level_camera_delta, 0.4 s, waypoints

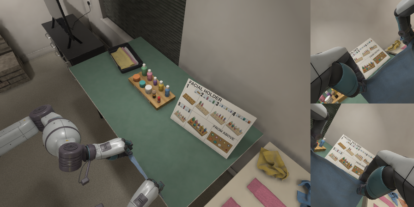R -10 812 178, 31 90 32, 61 -44 66, 0, tips 22 50 154, 30 67 155, 6 61 154. L -130 813 334, 39 90 21, -80 45 -41, 0, tips 19 -48 154, 26 -63 155, 6 -61 155. Base. Camera 1054, -1 80 60, 100 1 0

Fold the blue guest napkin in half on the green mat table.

R490476492494500506501t502527489i499481492m501492495 L490476492496500507500t505474490i503519493m501508496 B500500500
